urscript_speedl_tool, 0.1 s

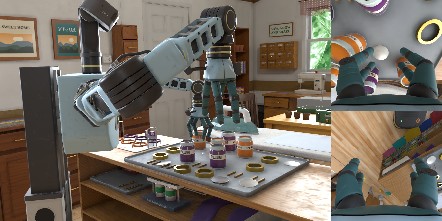R 126 130 816, 0 100 0, -16 0 99, 112, tips 19 -66 131, 19 66 131, -19 66 131, -19 -66 131. L 147 340 1551, 0 100 0, -70 0 71, 53, tips 19 35 131, 19 -35 131, -19 -35 131, -19 35 131. Base. Camera 445, -1 14 99, 100 4 0

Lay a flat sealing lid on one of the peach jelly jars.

speedl(in_tool([0.000, 0.000, 0.000, 0.00, 0.00, 0.00]), a=5) # right
rq_move(0) # right
set_thumb([0.000, 0.000, 0.000]) # right
set_index([0.000, 0.000, 0.000]) # right
set_middle([0.000, 0.000, 0.000]) # right
set_ring([0.000, 0.000, 0.000]) # right
speedl(in_tool([-0.038, -0.007, -0.010, 0.02, 0.03, 1.91]), a=5) # left
rq_move(133) # left
set_thumb([0.000, 0.000, 0.000]) # left
set_index([0.000, 0.000, 0.000]) # left
set_middle([0.000, 0.000, 0.000]) # left
set_ring([0.000, 0.000, 0.000]) # left
set_base([0.000, 0.000, 0.00])
